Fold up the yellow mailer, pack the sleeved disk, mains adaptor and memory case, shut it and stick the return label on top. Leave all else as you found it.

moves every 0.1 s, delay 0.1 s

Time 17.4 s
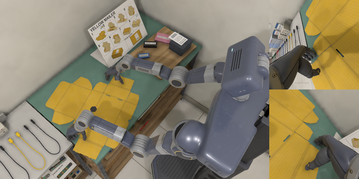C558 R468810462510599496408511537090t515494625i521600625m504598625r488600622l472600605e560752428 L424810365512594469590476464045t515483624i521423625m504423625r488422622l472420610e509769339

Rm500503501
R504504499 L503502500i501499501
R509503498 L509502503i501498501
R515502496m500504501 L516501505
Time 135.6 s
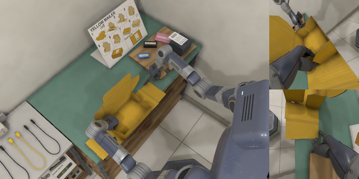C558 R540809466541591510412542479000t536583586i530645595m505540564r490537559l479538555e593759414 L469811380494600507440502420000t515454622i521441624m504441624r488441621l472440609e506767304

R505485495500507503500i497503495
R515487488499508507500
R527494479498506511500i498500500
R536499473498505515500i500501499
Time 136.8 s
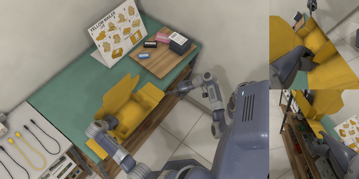C558 R573816435483599501401483503000t536583586i527643597m505540564r490537559l479538555e614783365 L469811380494600507440502420000t515454622i521441624m504441624r488441621l472440609e506767304

R504531495499501504500
R498528501500500503500
R494523505
R489514509
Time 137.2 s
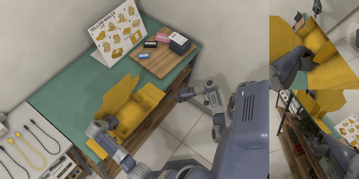C558 R574828433476597501403476505000t536583586i527643597m505540564r490537559l479538555e613783359 L469811380494600507440502420000t515454622i521441624m504441624r488441621l472440609e506767304

R485505513500500500500
R483500514
R483498513
R489492508
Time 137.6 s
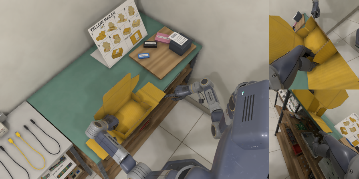C558 R567831439476597501403476505000t536583586i527643597m505540564r490537559l479538555e614783365 L469811380494600507440502420000t515454622i521441624m504441624r488441621l472440609e506767304

R496485502i500499502
R499482499i499497504
R499483498i499497504
R499483498
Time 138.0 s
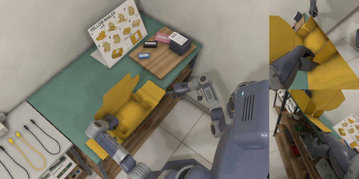C558 R565825440476597502403476505000t536583586i527641600m505540564r490537559l479538555e614783367 L469811380494600507440502420000t515454622i521441624m504441624r488441621l472440609e506767304

R499482498i499502499
R499482499i500505494
R499484499i500507492
R499490499i501504494
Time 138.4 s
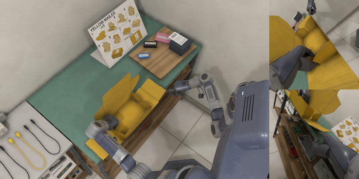C558 R565817439476597502403476505000t536583586i526643598m505540564r490537559l479538555e614783367 L469811380494600507440502420000t515454622i521441624m504441624r488441621l472440609e506767304

Ri501503495
Ri502503496
Ri501500500
R499498500i501496505
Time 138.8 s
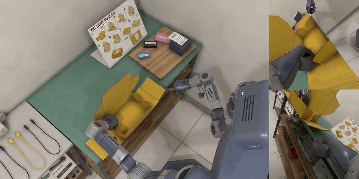C558 R565816439476597501403476505000t536583586i528647592m505540564r490537559l479538555e614783367 L469811380494600507440502420000t515454622i521441624m504441624r488441621l472440609e506767304

R495487498500497499500i500495506
R491476496500494497500i499494507
R489472495500493496500i498496504
R489472494500493496500i498499501
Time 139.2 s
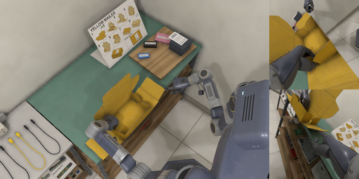C558 R562809438478598500402478500000t536583586i527640601m505540564r490537559l479538555e614783369 L469811380494600507440502420000t515454622i521441624m504441624r488441621l472440609e506767304

R488473492500493496500i498505495
R486474490500494495500i499508491e501497516
R485476488500495495500i501507492
R485478486500495496500i503504495
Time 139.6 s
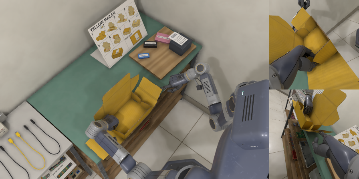C558 R557797435486599499402486490000t536583586i524644597m505540564r490537559l479538555e613782376 L469811380494600507440502420000t515454622i521441624m504441624r488441621l472440609e506767304

R483480484500494496500i505503496
R483482484501495496500i506502496
R482487483501496496500i507502496
R481490481500495497500
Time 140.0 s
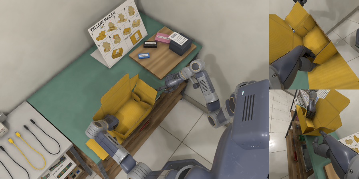C558 R551789429492600499402492484000t536583586i527646594m505540564r490537559l479538555e612781381 L469811380494600507440502420000t515455623i521442623m504441624r488441621l472440609e506766304

R480492480500495497500i506498501
R481493482501495497500i503496505
R488496488i501495506
R495499495i499497504
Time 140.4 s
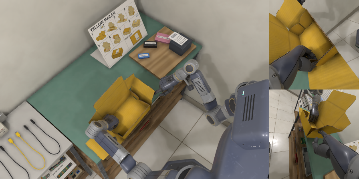C558 R543786422496600499403496478000t536583586i529641599m505540564r490537559l479538555e610780384 L469810380494600507440502420000t515456623i521442623m504441624r488441621l472440609e506766304

Ri498500501
Ri498503497
Ri499508491
Ri500508491
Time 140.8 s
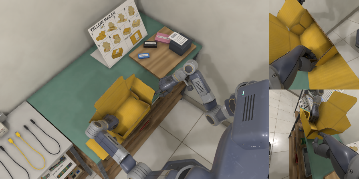C558 R543786421496600499403496477000t536583586i525637603m505540564r490537559l479538555e609780384 L469811380494600507440502420000t515456623i521442623m504441624r488441621l472440609e506766304

Ri502508491
Ri504508491
Ri506507491
Ri507504494
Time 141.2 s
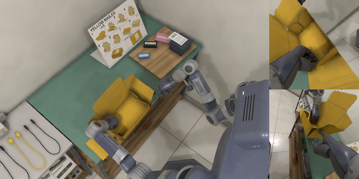C558 R543786421496600499403496477000t536583586i526645595m505540564r490537559l479538555e609780384 L469810380494600507440502420000t515456623i521443623m504441624r488441621l472440609e506766304

Ri507502496
R500501500
R505502504i504503496
R509503507500501501500i502503496
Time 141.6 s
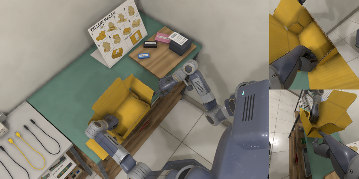C558 R543786422497600499403497478000t536583586i529645596m505540564r490537559l479538555e609780385 L469810380494600507440502420000t515456623i521443623m504442624r488441621l472440609e506766304

R510503509i499503496
R511503510500501501500i496503495
R511503509500501501500i494503495
R510504509500501501500i495503495
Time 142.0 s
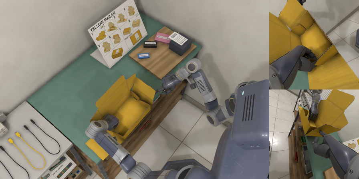C558 R548787426495600499402495480000t536583586i526646594m505540564r490537559l479538555e611780384 L469811380494600507440502420000t515456623i521442623m504441624r488441621l472440609e506766304

R510505509500501501500i499503495
R510506509500502501500i504503496
R511508509500503501500i509503496
R511510509499503502500i509503496
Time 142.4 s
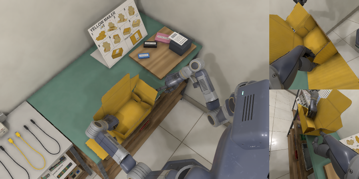C558 R553790430494600499402494482000t536583586i524646594m505540564r490537559l479538555e612780383 L469811380494600507440502420000t515455622i521441623m504441624r488441621l472440609e506766304

R511512509499502502500i509502496
R510513509500502502500i506502496
R510512509500503502500i500503495
R510513508500503502500i494503495
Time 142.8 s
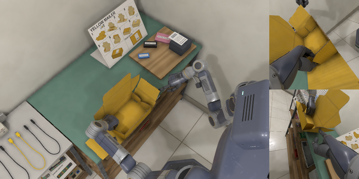C558 R557795434491600498401490486000t536583586i534648591m505540564r490537559l479538555e613781380 L469811380494600507440502420000t515455622i521441624m504441624r488441621l472440609e506766304

R509514507500503501500i491503496
R508514505500503501500i493500500
R507514504501502501500i499499502
R507514504500502501500i501496506
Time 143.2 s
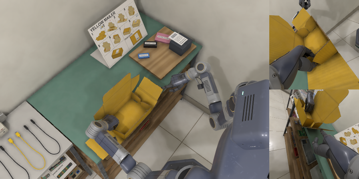C558 R561801437488599499401488491000t536583586i525649589m505540564r490537559l479538555e614781377 L469811380494600507440502420000t515455622i521441623m504441624r488441621l472440609e506766304

R507514504500503501500i502495506
R508514503500503501500i501498503
R510515500500502501500i501498502
R513514497
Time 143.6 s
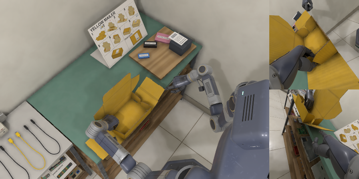C558 R565808439486599499401486494000t536583586i527645595m505540564r490537559l479538555e614782374 L469811380494600507440502420000t515455622i521441623m504441624r488441621l472440609e506766304

R516514493
R518514491
R519514490
R515512491
